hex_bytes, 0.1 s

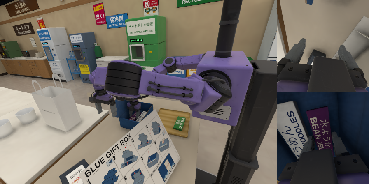R -86 611 848, -8 100 4, -89 -9 45, 51. L -212 395 602, 0 100 0, 90 0 -45, 94. Base. Camera 637, -4 43 90, 100 9 0

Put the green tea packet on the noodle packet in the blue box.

80B80575680080080075C800800800800800800014800800800
